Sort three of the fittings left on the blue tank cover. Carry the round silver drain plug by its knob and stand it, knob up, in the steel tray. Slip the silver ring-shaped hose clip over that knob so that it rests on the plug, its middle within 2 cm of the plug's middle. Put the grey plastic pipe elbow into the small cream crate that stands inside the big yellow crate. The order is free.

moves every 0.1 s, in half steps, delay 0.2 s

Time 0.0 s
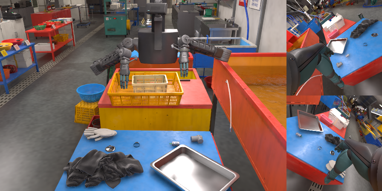C524 R470662670500600500494500400096t515488623i521606624m504606625r487607622e406653745 L567641671500600499504501600096t515512623i521394624m504394625r487393622e651624720

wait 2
Ri501500500r500489501
Ri502500500m501500500r500458494
Ri502500500m502500500r502437467
Rm502500500r503450448
Rr502479458
Rr501496480
Rr500499493
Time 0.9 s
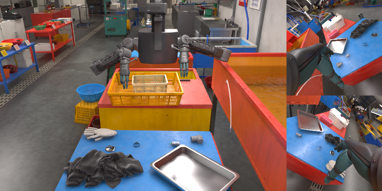C524 R470662670500600500494500400096t515488623i523605624m506606625r490540580e406653745 L567641671500600499504501600096t515512623i521394624m504394625r487393622e651624720

Rt500501500i500499500m500499500r500500495
R491510505t500512501i500485501m500488500r500501496 L500488500
R477526510500496500500 L500468500
R461544515500494500500t500514501i501487500m500488500 L500450500
R449556519500494500500t500512500i501489500m500488500 L500440500
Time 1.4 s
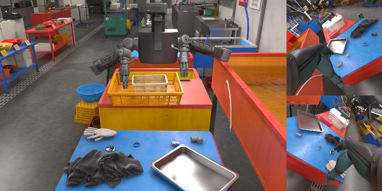C524 R468664671500600500495500400082t515497624i523593625m506597625r490540566e404653749 L567638671500600500504500600096t515512623i521394624m504394625r487393622e650623719

R443566524500492500500t500513500i500488500m500488500 L500448500
R437572526500490500500t500512500i500488500m500488500 L500462500
R434576529500492500500t500512500i500490500m500488500 L500478500
R434576529500492500500t500509500i500495500m500493500
R435576530498492501500t500502500i500497500m500495500
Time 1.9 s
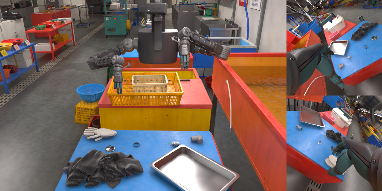C524 R453680676500600501502501400050t515514624i524577625m506581625r490540566e392643771 L567626671500600500504500600096t515512623i521394624m504394625r487393622e648619717

R436576532497492500500t500502500m500497500
R437576533499490498500t500508498i499494499m500495498r500500499
R437576536500490500500t500501500i500499500m500499500r500501500
R440572534500492500500t501510498i500495499m500495499r500500499
R445568533500492500500t500497501i500502501m500501501r500500501
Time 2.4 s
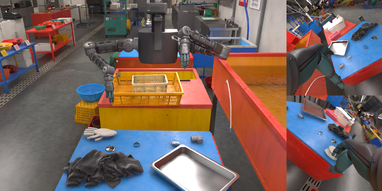C524 R435701685500600500510500401032t515524624i523570625m506571624r490540566e387615780 L567626671500600500504500600096t515512623i521394624m504394625r487393622e648619717

R452558530500494500500
R463546524500494500500
R477530516
R489514506
hold
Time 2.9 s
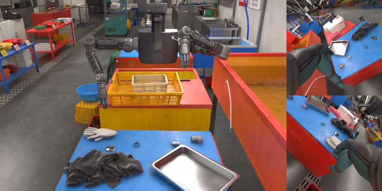C524 R423717693500600500517500401035t515522625i523572626m506572625r490540566e387611780 L567626671500600500504500600096t515512623i521394624m504394625r487393622e648619717

hold
hold
hold
B501500500
B507500502
L499498498 B517500506
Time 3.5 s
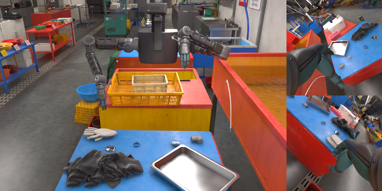C524 R422718694500600500517500401035t515521625i523572626m506572625r490540566e387611780 L567626671500600500504500600096t515512623i521394624m504394625r487393622e648619716

B528500511
B539500515
B549499518
B556498520
B561498522
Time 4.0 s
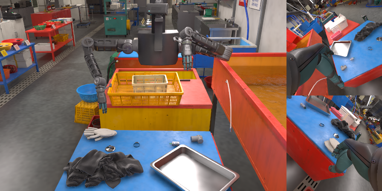C524 R426718669500600500522500402036t515521625i523572626m506572625r490540566e387611757 L572626654500600500499500600096t515512623i521394624m504394625r487393622e650619705

L500500500 B565497523
B566495524
B565493524
B562493523
B557493521
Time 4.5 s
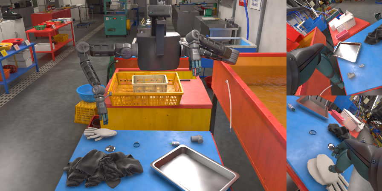C524 R433718628500600500529500404036t515521625i523572626m506572625r490540566e387611710 L580626625500600499491501600096t515512623i521394624m504394625r487393622e653619681

B550492519
B542493516
B532495512
B522496508
B510498504
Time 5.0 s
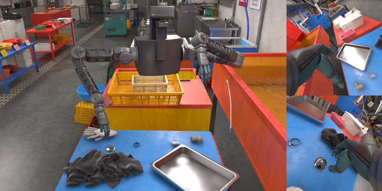C524 R439717596500600500536500407036t515521625i523572626m506572625r490540566e388611675 L586626603500600499485501599096t515512623i521394624m504394625r487393622e656619663

hold
hold
hold
hold
hold
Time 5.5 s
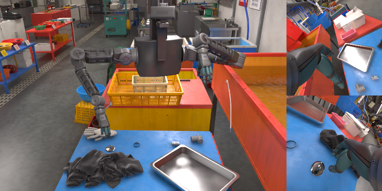C524 R440718594500600500536500407036t515521625i523572626m506572625r490540566e388611671 L586626601500600500484500599096t515512623i521394624m504394625r487393622e656619662

hold
hold
hold
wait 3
R505516506t500502500i500498500m500499500
R510536513i500499500m500498500
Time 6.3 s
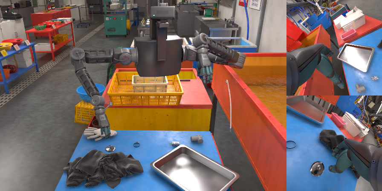C524 R440718594500600500536500407036t515521625i523572626m506572625r490540566e388611671 L586626601500600500484500599096t515512623i521394624m504394625r487393622e656619662

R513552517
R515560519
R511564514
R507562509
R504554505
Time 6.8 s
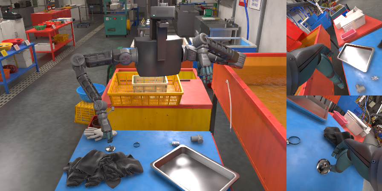C524 R443731598500600500536500407032t515523625i523570626m506570625r490540566e388625673 L586626601500600500484500599096t515512623i521394624m504394625r487393622e656619662

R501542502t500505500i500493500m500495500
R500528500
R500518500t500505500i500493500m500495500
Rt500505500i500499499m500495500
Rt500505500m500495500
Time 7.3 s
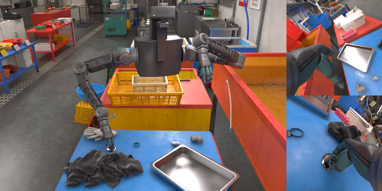C524 R444742598500600500536500407021t515528625i524565626m506565625r490540566e389636675 L586626601500600500484500599096t515512623i521394624m504394625r487393622e656619662

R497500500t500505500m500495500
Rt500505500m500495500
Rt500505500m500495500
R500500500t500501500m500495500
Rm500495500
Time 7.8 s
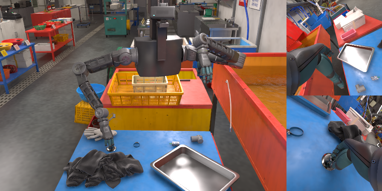C524 R443742598500600500536500407012t515535625i524566625m506557626r490540566e390636675 L586626601500600500484500599096t515512623i521394624m504394625r487393622e656619662

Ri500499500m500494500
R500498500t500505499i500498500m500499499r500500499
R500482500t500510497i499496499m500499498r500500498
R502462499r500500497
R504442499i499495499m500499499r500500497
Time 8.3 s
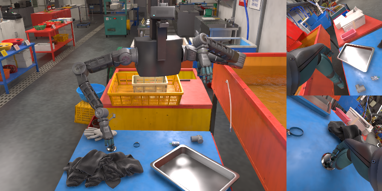C524 R443740598500600500536500407008t515536624i524567626m506553625r490540565e389635675 L586626601500600500484500599096t515512623i521394624m504394625r487393622e656619662

R513428497t502507498i499493498m500498499r500500497
R534424489t502508498i499492498r500500497
R557428479i499491497m500498499r500500497
R579448471t503510497r500500497
R591474467500498500500t503512496i499490497m500498499r500501497
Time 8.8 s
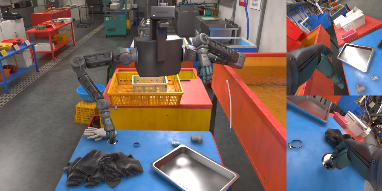C524 R450722596500600500536500407006t514538624i524567625m506551623r490540561e388624673 L586626601500600500484500599096t515512623i521394624m504394625r487393622e656619662

R597492465500496500500r500501497
R599498464500494500500t503510496i499491498m500500501
R599502461499494498500t503504499i499495499m500501501r500501498
R599502461499494498500t499500500i500503501r500501499
R599504464500494500500t499501500i500502501r500501500
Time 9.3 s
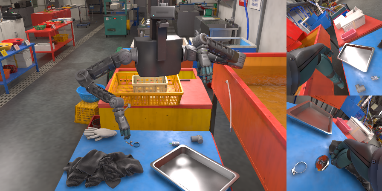C524 R476719586500600500540500408000t517545622i523559623m506551624r490542557e399655668 L586626601500600500484500599096t515512623i521394624m504394625r487393622e656619662

R599502464500496500500t498498502i501500501m500499501r500498510
R599502464500496500500
R599502464500494500500t498500502i500498501
R599502461500494500500i500497500
R599502461499494498500i500496500
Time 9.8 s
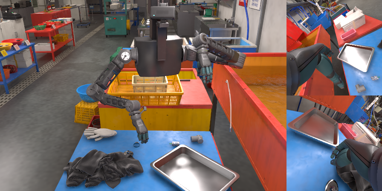C524 R504720577500600500544500410000t516542624i524560625m506551625r490540566e420673654 L586626601500600500484500599096t515512623i521394624m504394625r487393622e656619662

R599502464499496498500i500495500
R597504465500496500500i500496500e586510451
R599502464500494500500i500495500e586502451
R599502461499494498500t499502499i500499500e590498456
R599502464499494498500t500505498i499499499m500497499r500500498
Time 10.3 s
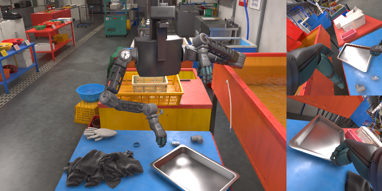C524 R531720567500600501549501413000t516543625i524554625m506551625r490540566e444677641 L586626601500600500484500599096t515512623i521394624m504394625r487393622e656619662

R597502465i499499499r500500497
R588502467500496500500r500500497
R576502471500494500500r500500497
R558500477r500501498
R542500485499498498500
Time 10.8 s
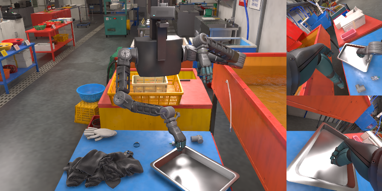C524 R557721557499600501554501416000t516544624i524554625m506550626r490540562e469674632 L586626601500600500484500599096t515512623i521394624m504394625r487393622e656619662

R522500493r500501499
hold
hold
hold
R478500504m500498499
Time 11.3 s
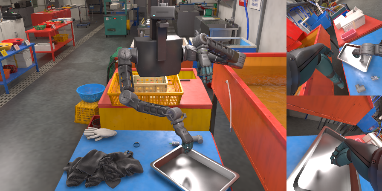C524 R561721556500600500554500416000t516544624i524554625m506550626r490542561e475672631 L586626601500600500484500599096t515512623i521394624m504394625r487393622e656619662

R453500511t499498500i500503501m500504500r500499501
R427502516t499486500i501512500m500514500r500499504
R415504521t499479500i501515500m500518500r500499505
R404502524498498501500t499481500i500514500m500517500e407510524
R398500526e401504529
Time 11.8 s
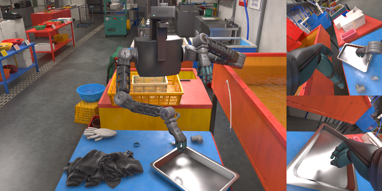C524 R547721559500600500554500416016t515533625i524564625m506563625r490540564e461676634 L586626601500600500484500599096t515512623i521394624m504394625r487393622e656619662

R396502525e403500532
R396502525
R396502525
R394502527
R394502527
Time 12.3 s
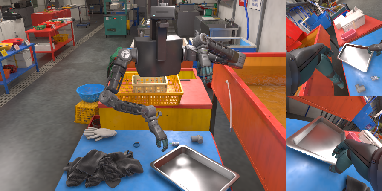C524 R519721566500600499555499416035t515522624i524572626m506572625r490540566e435675643 L586626601500600500484500599096t515512623i521394624m504394625r487393622e656619662

R396500525
R396500525
R397502524
R402502523
R410500522
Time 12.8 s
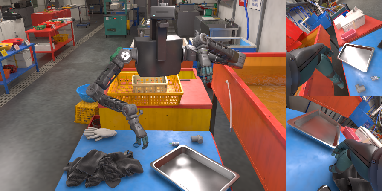C524 R491722572500600500554500416035t515522624i524572626m506572625r490540566e412666656 L586626601500600500484500599096t515512623i521394624m504394625r487393622e656619662

R425500518
R441500515
R459500509
R474502505
hold
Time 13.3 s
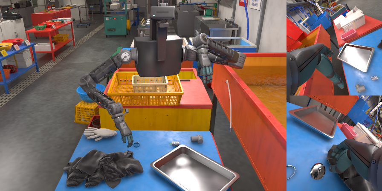C524 R472722577500600500555500416035t515522624i524572626m506572625r490540566e400655664 L586626601500600500484500599096t515512623i521394624m504394625r487393622e656619662

R497500502
hold
R500500500
hold
hold
R509518511t500501500m500499500e501502502
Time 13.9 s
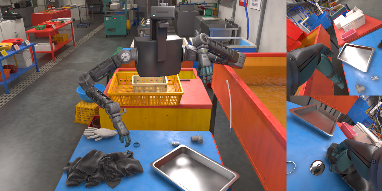C524 R470722577500600500554500416035t515522624i524572626m506572625r490540566e399654664 L586626601500600500484500599096t515512623i521394624m504394625r487393622e656619662

R516538523
R519558531
R518568526498500501500
R511564517
R505552506
